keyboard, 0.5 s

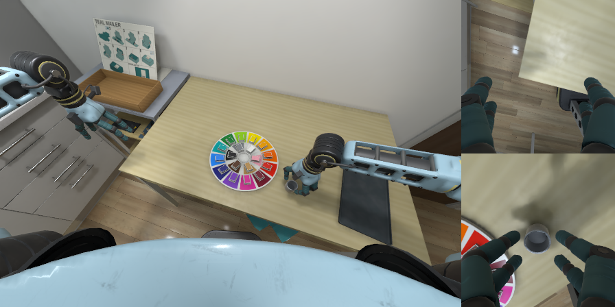R 245 548 211, 0 100 0, 45 0 -89, 44, tips 19 -30 131, 19 30 131, -19 30 131, -19 -30 131. L -423 416 340, 0 100 0, 100 0 -5, 112, tips 19 66 131, 19 -66 131, -19 -66 131, -19 66 131. Base. Camera 611, 0 85 52, 100 0 0

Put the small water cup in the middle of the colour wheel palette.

R> a1 f23 s1 x1
